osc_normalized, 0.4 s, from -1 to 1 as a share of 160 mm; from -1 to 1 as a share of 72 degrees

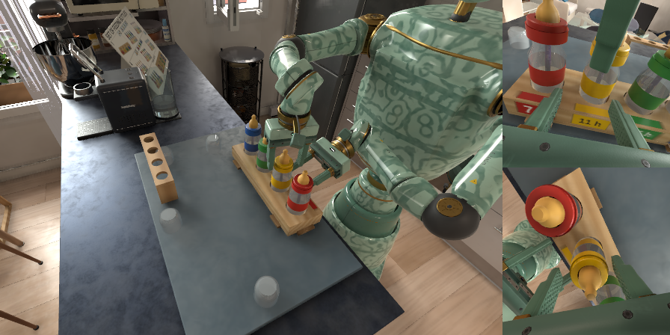R 519 9 137, 0 0 -100, 97 -25 0, 68. L 468 21 78, 94 2 -35, 2 -100 1, 64. Base. Camera 825 386 572, -35 -63 -69, -89 45 3

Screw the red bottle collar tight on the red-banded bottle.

[0.002, -0.006, -0.004, -0.002, -0.006, 0.619, -0.24, 0.014, 0.339, -0.002, 0.005, -0.002, -0.166, -0.17, 0.000, 0.000, 0.000]
